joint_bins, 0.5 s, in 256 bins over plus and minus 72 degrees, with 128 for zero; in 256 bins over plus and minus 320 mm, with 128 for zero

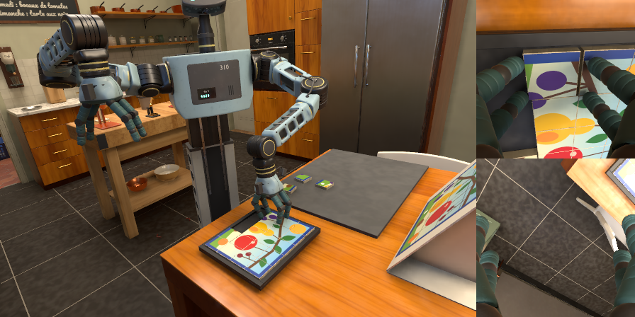R joints 125 69 -109 98 -75 102 144, 451 -362 366, 0 0 -100, 43 91 0, 112, tips 19 -66 131, 19 66 131, -19 66 131, -19 -66 131. L joints 73 15 -103 82 -114 72 99, 474 32 39, 13 6 -99, 90 41 15, 54, tips 19 35 131, 19 -35 131, -19 -35 131, -19 35 131. Torso joints 744. Base. Camera 1146 -301 526, -88 31 -36, 36 93 -9

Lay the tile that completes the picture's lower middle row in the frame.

128 128 128 128 128 128 128 255 128 128 128 128 128 128 128 128 128 128 128 128 128 128 128 128 128 128 128 124 128 128 128 128 128 128 128 128 128 128 128 128 128 128 128 128
